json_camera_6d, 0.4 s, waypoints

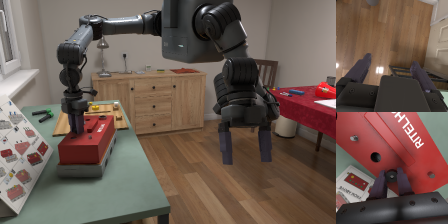R -356 67 998, -1 95 31, 87 16 -47, 26. L 185 108 595, 5 99 -15, -95 0 -30, 94. Base. Camera 511, 1 -95 -31
{"right": {"position": [-0.356, 0.067, 0.998], "rotation": [0.492, -0.265, 0.829, 0.870, 0.157, -0.467], "gripper": 0.026}, "left": {"position": [0.185, 0.108, 0.595], "rotation": [0.299, -0.154, -0.942, -0.953, -0.002, -0.302], "gripper": 0.094}, "base": [0.000, 0.000, 0.000]}

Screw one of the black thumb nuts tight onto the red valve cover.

{"right": {"position": [-0.356, 0.066, 0.997], "rotation": [0.506, -0.261, 0.822, 0.862, 0.161, -0.480], "gripper": 0.038}, "left": {"position": [0.185, 0.108, 0.595], "rotation": [0.299, -0.154, -0.942, -0.953, -0.002, -0.302], "gripper": 0.094}, "base": [0.000, 0.000, 0.000]}
